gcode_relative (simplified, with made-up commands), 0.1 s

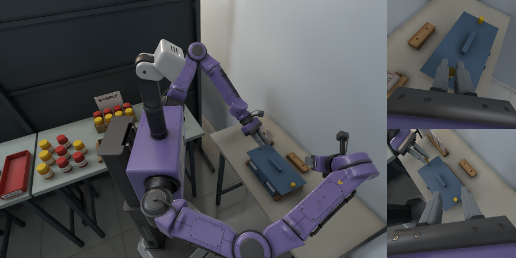R 607 -82 312, 4 67 -74, 100 -6 0, 38. L 509 157 142, 57 -54 -62, -69 -73 0, 16. Base. Camera 202 -537 934, -3 71 -70, 100 1 -3

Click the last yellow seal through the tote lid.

T2 G91 G1 X0.0 Y0.0 Z0.0 A0.0 B0.0 C0.0 S0.2
